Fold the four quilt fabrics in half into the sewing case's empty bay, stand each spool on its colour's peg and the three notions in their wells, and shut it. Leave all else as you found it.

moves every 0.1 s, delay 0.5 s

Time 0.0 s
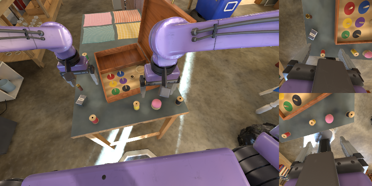C558 R517593309500600500599500512094e595519283 L439606331500600500599500512094e402518263

hold
B500500502
B500500508
B500500516
B500500524
L499500499 B500500532
R499500500 B500500540
L499500499 B500500547
B500500554
B500500560
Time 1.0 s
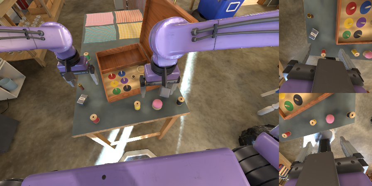C558 R517593309500600500599500512094e594519283 L439606331500600500599501512094e402518263

L499500500 B500500566
R499500500 B500500570
B500500575
B500500579
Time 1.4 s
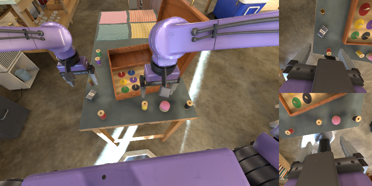C558 R517593309500600500599500512094e594519283 L439606331500600500599500512094e402518263

B500500583
L499500499 B500500585
B500500586
B500500587
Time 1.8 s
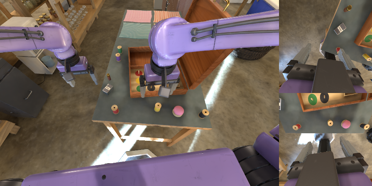C558 R517593309500600500599500512094e594519283 L439606331500600500599500512094e402519263

B500500588
B500500588
B500500586
B500500584
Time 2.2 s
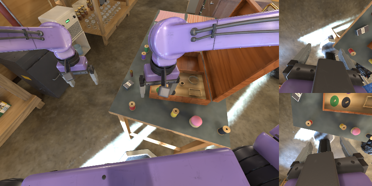C558 R517593309500600500599500512094e594519283 L439606331500600500599500512094e402519263

B500500581
B500500578
B500500573
B500500568
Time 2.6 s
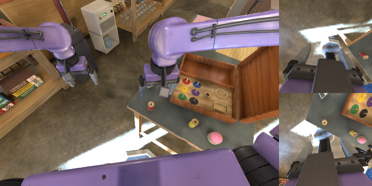C558 R517593309500600500599500512094e594519283 L439606331500600500599500512094e401519263

L501499500 B500500562
B500500557
B500500550
L501500500 B500500543
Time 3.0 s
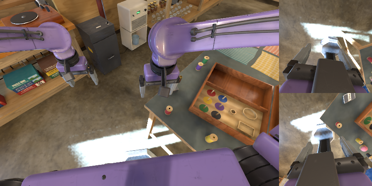C558 R517593309500600500599500512094e594519283 L439606331500600500599500512094e401519263

B500500535
B500500528
R501500499 L501500500 B500500520
B500500512
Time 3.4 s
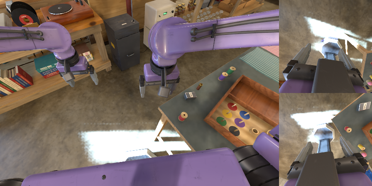C558 R517593309500600500599500512094e594519283 L439606331500600500599500512094e402519263

L501500501
R501500500
hold
hold
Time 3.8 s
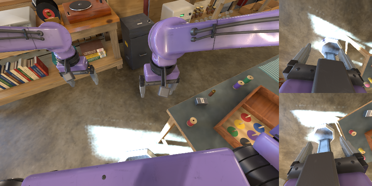C558 R517593309500600500599500512094e594519283 L439606331500600500599500512094e402518263

hold
hold
B503500506
B509500520
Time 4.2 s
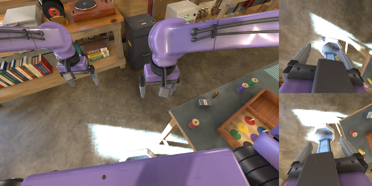C558 R517593309500600500599500512094e594519283 L439606331500600500599500512094e402519263

B518501538
B525501554
R497501503 L497502502 B531502564
B533502569
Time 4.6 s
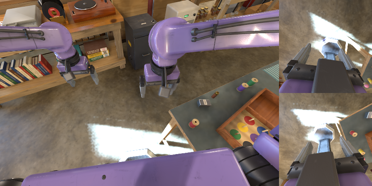C558 R517593309500600500599500512094e595519283 L439606331500600500599500512094e402519263

L498500499 B533502569
B530502563
B526501553
L501499499 B519501538
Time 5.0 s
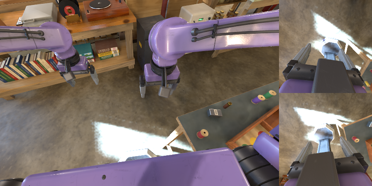C558 R517593309500600500599500512094e596519280 L439606331499600500599501512094e403518264

B510500521
B507500507
R502499497 L503498498 B514500500
B529500499
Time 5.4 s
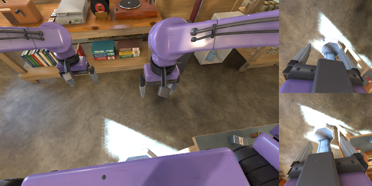C558 R517593309500600500599500512094e596519279 L439606331500600500599500512094e403519263

B543500500
B554500500
B561500501
B563500501
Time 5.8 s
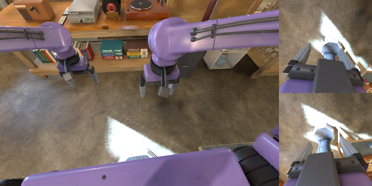C557 R517593309500600500599500512094e594519283 L439605331500600500599500512094e402519263

B561500501
B554500501
B545500501
B532500500
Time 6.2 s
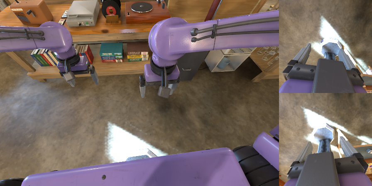C558 R517593309500600500599500512094e595519279 L440606331500600500599500512094e402518260

B517500500
B506500498
R501498495 B505500494
B510500486
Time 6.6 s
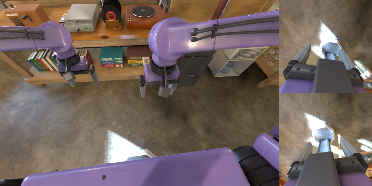C558 R517593309500600500599500512094e595519280 L439606331500600500599500512094e402518260

B516500479
B522500472
B527499465
R501500500 L501500500 B532499457
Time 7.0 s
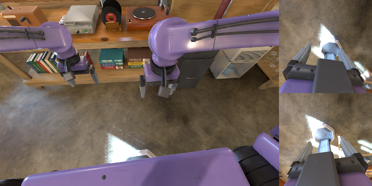C558 R517593309500600500599500512094e594519283 L439606331500600500599500512094e402518263

B537499452
B541498448
B546498441
L501501502 B550497436
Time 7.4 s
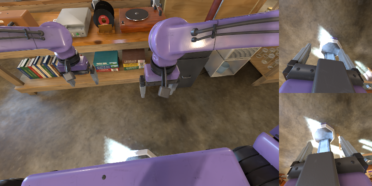C558 R517593309500600500599500512094e594519282 L440606331500600500599500512094e402518260

B554497432
R502500500 B556496426
B560496424
B562495420
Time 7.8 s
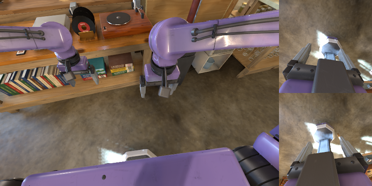C557 R517593309500600500599500512094e594519283 L440606331500600500599500512094e402518259

B565495418
B566495415
B568494415
B569494412
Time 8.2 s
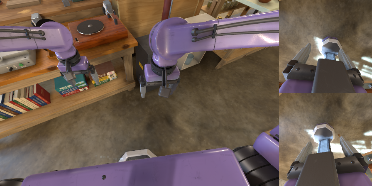C558 R517593309500600500599500512094e594519283 L440606331500600500599500512094e402518258

L502499500 B570494412
B569494414
B569494413
B568494414
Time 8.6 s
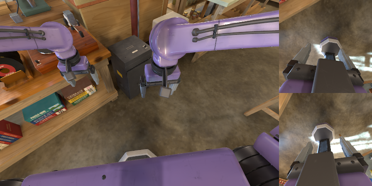C558 R517593309500600500599500512094e594519282 L440606331500600500599500512094e402518257

B567494416
B565494418
B563495422
B560495425
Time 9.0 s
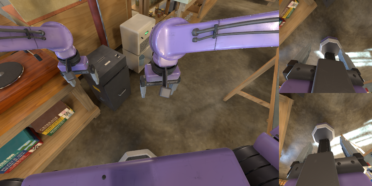C558 R517593309500600500599500512094e594519282 L440606331500600500599500512094e402518257

B558495428
B554496431
B551496437
B547496442
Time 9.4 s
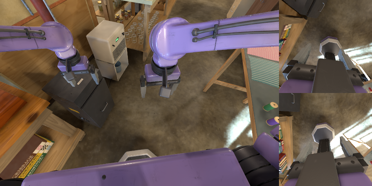C558 R517593309500600500599500512094e594519282 L440606331500600500599500512094e402518257

R500499499 L500499498 B543497447
B537497455
B533498462
L499499498 B528498468
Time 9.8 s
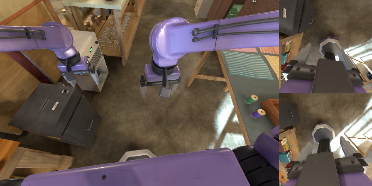C558 R517593309500600500599500512094e594519282 L440606331500600500599500512094e402518258

B523498476
R499500499 B517499481
L499499498 B512499489
B507499494
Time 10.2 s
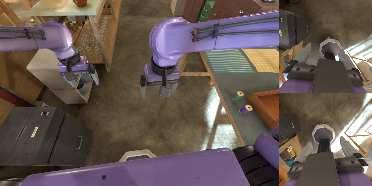C558 R517593309500600500599500512094e594519282 L440606331500600500599500512094e402518259

R499499498 B504499497
B508499498
B517499498
B529499501
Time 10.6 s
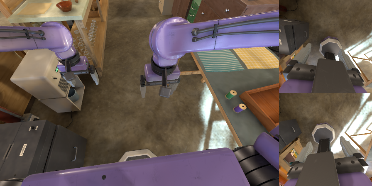C558 R517593309500600500599500512094e594519282 L440606331500600500599501512094e402518262

B539500506
B548500509
B555500509
B562501509
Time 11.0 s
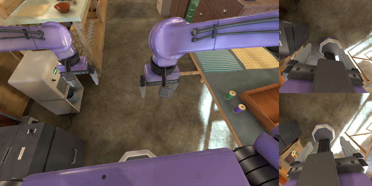C557 R517593310500600500599500512094e595519284 L439605331500600500599500512094e402519263

B567501509
B570502507
B571502505
B571502504
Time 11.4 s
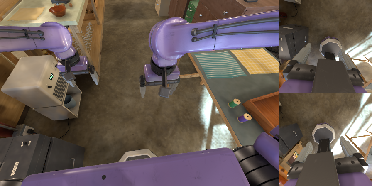C558 R517593309500600500599500512094e595519280 L439606331500600500599500512094e402518260

B570502502
B567502501
R500500500 B562502500
B555501498
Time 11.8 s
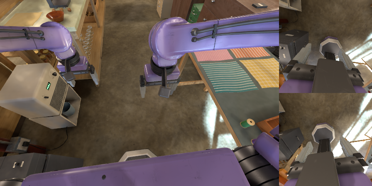C558 R517593309500600500599500512094e595519279 L439606331500600500599500512094e402518260

B548501497
B539501497
B529501499
B519501498
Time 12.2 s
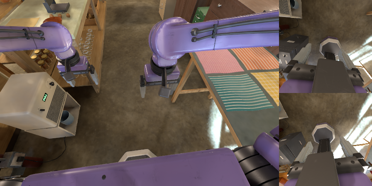C558 R517593309500600500599500512094e595519279 L439606331500600500599500512094e402518260

hold
hold
hold
hold
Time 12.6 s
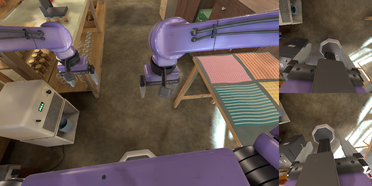C558 R517593309500600500599500512094e595519281 L439606331500600500599500512094e402518261

hold
hold
B503500500
B514500500
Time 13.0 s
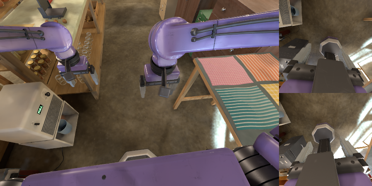C558 R517593309500600500599500512094e594519283 L439606331500600500599500512094e402518263

B529500499
B544500498
B554500496
B558499496
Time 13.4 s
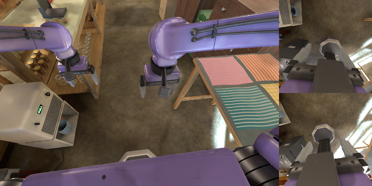C558 R517593309500600500599500512094e595519283 L439606331500600500599500512094e402518263

B555499497
B546499499
B533500501
B516500501
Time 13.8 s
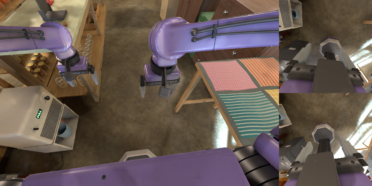C557 R517593310500600500599500512094e595519281 L439605331500600500599500512094e402518261

B505500498
B501500493
B503500486
B505500479
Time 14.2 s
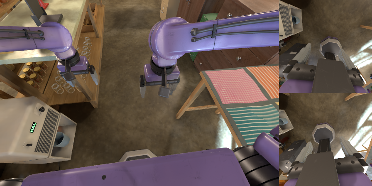C558 R517593309500600500599500512094e595519280 L439606331500600499599500512094e402518260

B508499471
L501501502 B510499464
B511499458
B512499452
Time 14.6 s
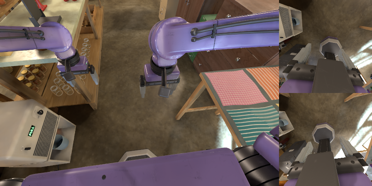C557 R517593310500600500599500512094e594519284 L439605331500600500599500512094e402518264

R501500499 B514499446
R501500500 B516499440
B517499435
L501500501 B518498430
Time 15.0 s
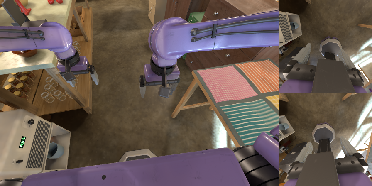C558 R517593309500600500599500512094e594519284 L440606331500600500599500512094e402518261

B519498426
B520498423
R501500500 B521498421
B521498418
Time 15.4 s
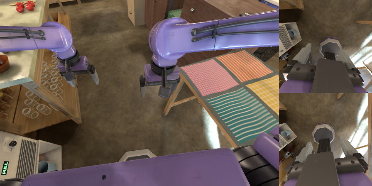C558 R517593309500600500599500512094e593519284 L440606331500600500599500512094e401518260

B522498415
B522498413
B523498412
B523498412
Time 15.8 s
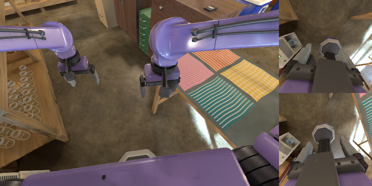C558 R517593309500600500599500512094e593519284 L440606331500600500599500512094e401518260

B523498412
B522498413
B522497414
B522498415
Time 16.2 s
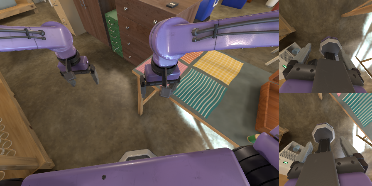C558 R517593309500600500599500512094e593519284 L440606331500600500599500512094e401518259

B521498419
B520498422
B519498424
B519498428
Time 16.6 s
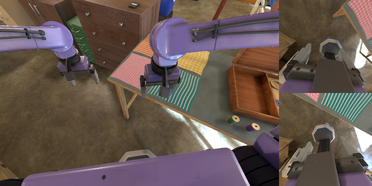C558 R517593309500600500599500512094e593519284 L440606331500600500599500512094e401518259

B517498433
R500500500 B516498438
B514498443
B513498448
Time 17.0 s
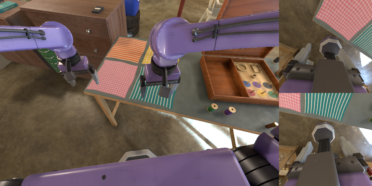C558 R517593309500600500599500512094e593519284 L440606331500600500599500512094e401518259

B512498454
B510498461
L499500499 B508499467
B506499473
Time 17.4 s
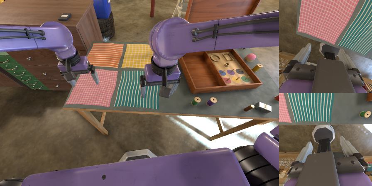C558 R517593309500600500599500512094e594519284 L440606331500600500599500512094e401518260

R499499499 B505499479
B503499486
R499500500
hold
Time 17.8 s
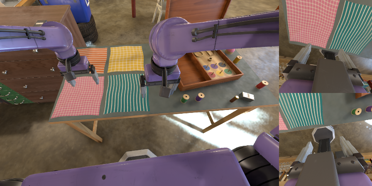C558 R517593309500600500599500512094e594519283 L440606331500600500599501512094e402518262

L499499499
hold
hold
hold
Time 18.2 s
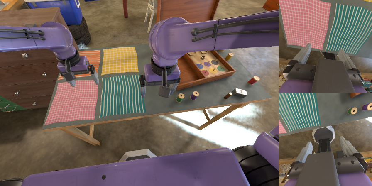C558 R517593309500600500599500512094e594519283 L440606331500600500599500512094e402518263

hold
hold
R498503503500496500476 L501502500500504500476 B500500500
R496507506500492500500 L503505502500508500500
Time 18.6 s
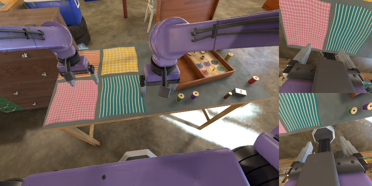C558 R517593309500600500599500512094e595519283 L439605331500600500599500512094e402518263

R493513511500486500500 L505509503500513500500
R490517515500483500500 L506512505500517500500
R489520517500480500500 L507514505500520500500
R488520517500479500500 L507514505500521500500
R488520517500478500500e490517524 L508514504500521500500
